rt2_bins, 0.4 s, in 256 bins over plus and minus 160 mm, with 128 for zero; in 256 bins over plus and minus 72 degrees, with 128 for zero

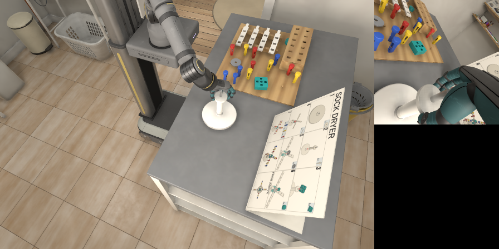R 453 -267 990, 0 0 -100, 83 56 0, 45, tips 12 10 105, 18 68 106, 3 67 105. Base. Camera 595 -787 1717, -26 43 -87, 91 40 -7

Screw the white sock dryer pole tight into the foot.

0 128 129 128 128 128 56 160 128 128 128 128 128 128 128 128 128 128 128 128
